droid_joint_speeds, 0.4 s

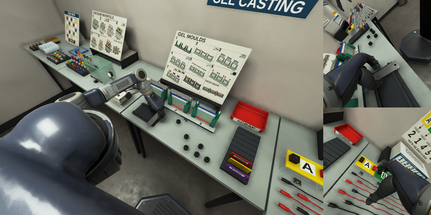R joints 80 66 -63 111 62 -87 17, 452 -359 203, 0 0 -100, 100 0 0, 96, tips 15 -12 123, 21 106 124, 4 106 125, -13 107 122, -28 104 102. L joints 72 69 -89 71 106 -84 -93, 435 348 36, 0 0 -100, -1 100 0, 37, tips 15 -21 125, 24 -73 125, 6 -73 126, -10 -40 66, -21 -39 60. Torso joints 559. Base. Head 37 49. Camera 95 47 617, 52 40 -75, 60 -80 0

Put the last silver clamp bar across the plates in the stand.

[0.00, 0.00, 0.00, 0.00, 0.00, 0.00, 0.00, 0.00, 0.000, 0.000, 0.000, 0.000, 0.000, 0.000, 0.000, 0.000, 0.000, 0.000, 0.000, 0.000, 0.000, 0.000, 0.000, -0.01, -0.06, -0.02, -0.05, -0.05, 0.03, -0.05, 0.78, 0.000, -0.024, 0.000, 0.000, 0.019, 0.000, 0.000, 0.024, 0.000, 0.000, 0.000, 0.000, 0.000, 0.000, 0.000, 0.000, 0.000, 0.000, 0.000, 0.00, 0.00]
